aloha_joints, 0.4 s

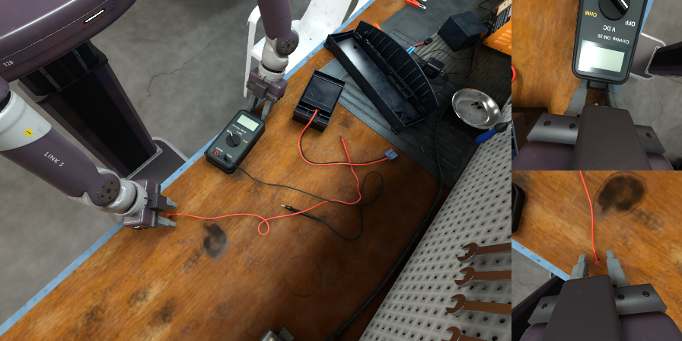R joints -9 32 86 43 -102 -12 69, 439 -84 34, 24 24 -94, 70 -72 0, 36. L joints 29 45 71 44 36 33 -143, 395 289 23, 5 -34 -94, -99 -15 0, 36. Torso joints 938. Camera 672 -90 693, -22 33 -92, 74 66 6
[0.500, 0.777, 1.236, 0.771, 0.637, 0.577, -2.496, 0.38, -0.155, 0.559, 1.509, 0.746, -1.781, -0.205, 1.197, 0.39, 0.938]

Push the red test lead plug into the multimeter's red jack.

[0.499, 0.778, 1.235, 0.772, 0.635, 0.576, -2.493, 0.00, -0.155, 0.563, 1.516, 0.736, -1.776, -0.203, 1.192, 0.00, 0.938]
